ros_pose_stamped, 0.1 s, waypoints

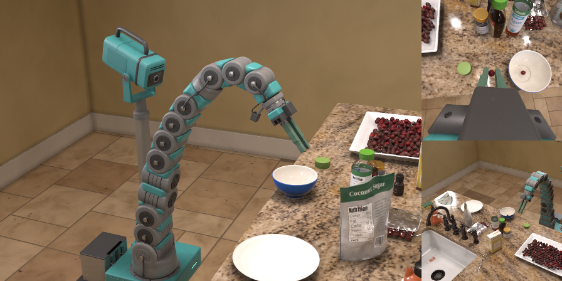R 582 5 1014, 62 -9 -78, -15 -99 -1, 15. Camera 1017 -1614 1755, -38 84 -40, 92 40 -3
pose: {position: {x: 0.5818, y: 0.0048, z: 1.0144}, orientation: {x: 0.941, y: -0.073, z: 0.331, w: 0.022}}
gripper: {position: 0.0146}

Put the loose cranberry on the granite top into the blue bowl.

pose: {position: {x: 0.5839, y: -0.0220, z: 1.0123}, orientation: {x: 0.935, y: -0.051, z: 0.351, w: 0.021}}
gripper: {position: 0.0128}
